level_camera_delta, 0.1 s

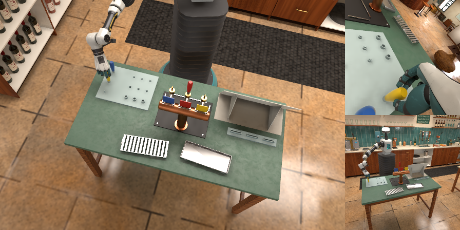R -314 1458 1015, 1 100 -2, 36 -2 -93, 23, tips 15 24 124, 24 63 126, 6 61 125, -10 40 66, -21 39 59. Base. Camera 1552, 5 89 45, 100 -6 0

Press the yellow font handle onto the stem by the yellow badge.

R500500500500500500482t502521494i498489496m500494496r500500498l500501497 B500500500
